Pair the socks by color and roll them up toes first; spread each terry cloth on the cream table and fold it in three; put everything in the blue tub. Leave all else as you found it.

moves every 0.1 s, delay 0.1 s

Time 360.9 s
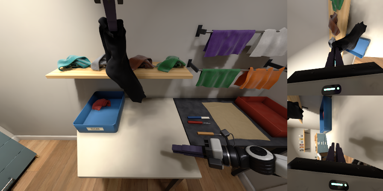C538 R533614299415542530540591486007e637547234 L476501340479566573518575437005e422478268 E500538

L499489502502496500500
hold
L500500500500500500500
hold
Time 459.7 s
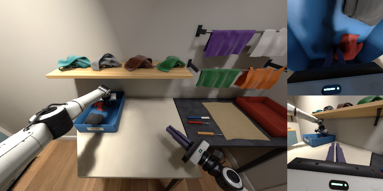C538 R532610324437500578578507562007e594605199 L427639402480584550403490478014e429563297 E500538

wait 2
L499498499
L499494497
L498490495500500499500
L499488494
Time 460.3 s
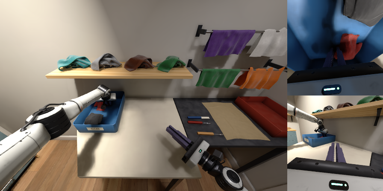C538 R532610324437500578578507562007e594604199 L426638401480584550403490478014e426562296 E500538

L499486493500501499500
L499487493
L498490495
L499493497
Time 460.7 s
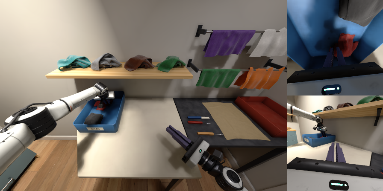C538 R532610324437500578578507562007e594605199 L426632399481584550403491478014e416560295 E500538

L500496498
hold
hold
hold
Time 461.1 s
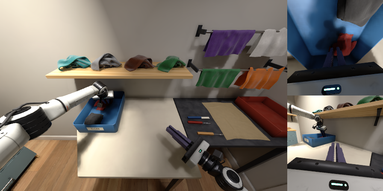C538 R532610324437500578578507562007e594605199 L426631398481585550403491478014e414559294 E500538

L496498498501501498540
L491495496502502497540
L488494495502502497540
L490495495501501498540
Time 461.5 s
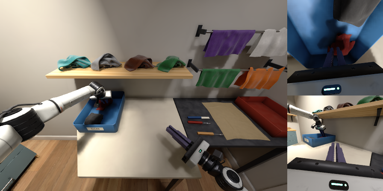C538 R532610324437500578578507562007e594604199 L423629396484584552402494480014e409559292 E500538

L494497497501501499540
L498499499501501499540
L500500500500500499540
L501501500499500500540
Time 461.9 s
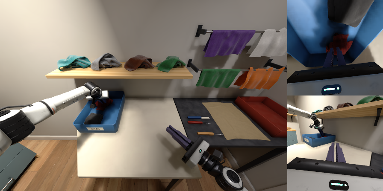C538 R532610324437500578578507562007e594605199 L421628395487584553402496481016e404559290 E500538

L501501500500500500540
L500500500500500500532
hold
hold
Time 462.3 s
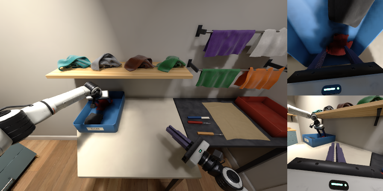C538 R532610324437500578578507562007e594605199 L421628395487584553402496481080e404559290 E500538

hold
L495500500501501499492
L490500500501501497500
L484501499501502496500
L482501500501504495500
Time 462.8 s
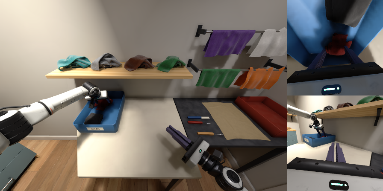C538 R532610324437500578578507562007e594604199 L419628395489584554402498482080e402559289 E500538

L484501500501504494500
L487500500501504494492
L491502501501503495500
L495505502501502497500
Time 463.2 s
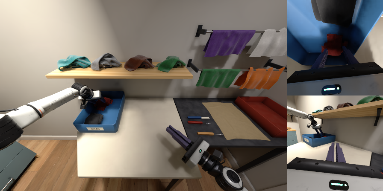C538 R532610324437500578578507562007e594605199 L412628395499583555401507488064e397560285 E500538

L497510505500501498500
L498515508
L499517509
L498515509
